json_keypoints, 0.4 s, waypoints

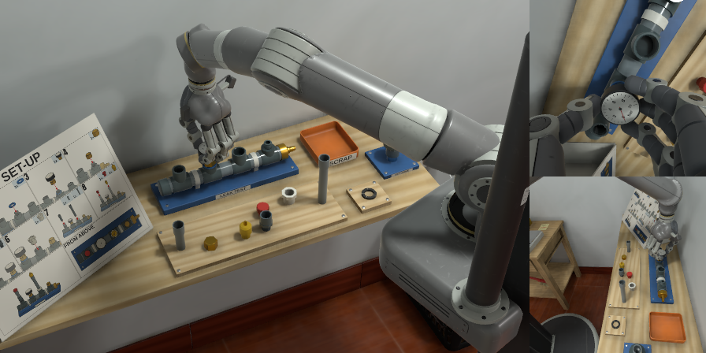R 737 114 112, 0 0 -100, -99 -13 0, 42, tips 0 -31 176, 30 17 175, 0 35 179, -30 16 175. Base. Camera -484 941 1395, 56 -46 -68, -64 -77 -1
{"arm": {"points": [737.2, 114.4, 232.3, 768.5, 118.6, 112.3, 706.5, 110.3, 112.2], "thumb": [0.0, -30.6, 175.5], "index": [30.3, 16.6, 174.8], "middle": [0.0, 35.2, 178.6], "ring": [-30.3, 15.8, 174.7]}, "base": [0.0, 0.0, 0.000]}

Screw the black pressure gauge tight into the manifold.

{"arm": {"points": [736.7, 113.8, 233.1, 760.5, 117.0, 113.1, 713.5, 110.7, 113.0], "thumb": [0.0, -1.0, 163.7], "index": [30.3, 12.8, 173.3], "middle": [0.0, 9.4, 171.5], "ring": [-30.3, 12.5, 173.6]}}
